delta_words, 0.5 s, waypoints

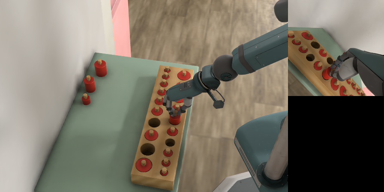R 86 954 777, -9 100 4, -99 -9 10, 5, tips 15 35 124, 23 55 125, 6 56 125. Base. Camera 1062, -1 75 66, 100 2 0

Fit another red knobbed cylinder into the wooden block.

R down 27 tipaway 0 close 5t501508498i499496499m500496498 B500500500
